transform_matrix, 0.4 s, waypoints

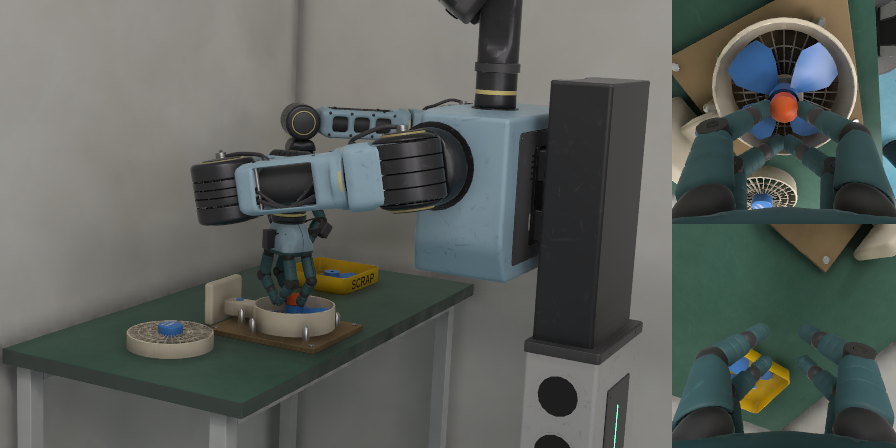R 529 -225 126, 0 0 -100, 79 61 0, 26, tips 19 -21 131, 19 21 131, -19 21 131, -19 -21 131. L 424 -31 64, 0 0 -100, -94 34 0, 18, tips 18 17 129, 19 -17 131, -19 -5 125, -19 5 125. Base. Camera -572 1534 532, 49 -85 -18, -86 -51 4
right matrix: -0.610 0.792 0.001 0.529 0.792 0.610 -0.002 -0.225 -0.002 -0.001 -1.000 0.126; gripper: 0.026; thumb: 0.019 -0.021 0.131; index: 0.019 0.021 0.131; middle: -0.019 0.021 0.131; ring: -0.019 -0.021 0.131
left matrix: -0.344 -0.939 0.000 0.424 -0.939 0.344 0.001 -0.031 -0.001 0.001 -1.000 0.064; gripper: 0.018; thumb: 0.018 0.017 0.129; index: 0.019 -0.017 0.131; middle: -0.019 -0.005 0.125; ring: -0.019 0.005 0.125
base: 0.000 0.000 0.000

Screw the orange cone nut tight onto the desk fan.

right matrix: -0.613 0.790 0.001 0.529 0.790 0.613 -0.001 -0.226 -0.001 0.000 -1.000 0.126; index: 0.019 0.022 0.131
left matrix: -0.986 -0.168 0.005 0.436 -0.168 0.986 -0.003 -0.046 -0.005 -0.004 -1.000 0.065; gripper: 0.003; thumb: 0.018 -0.013 0.114; index: 0.019 0.026 0.100; middle: -0.019 0.023 0.104; ring: -0.019 -0.023 0.104
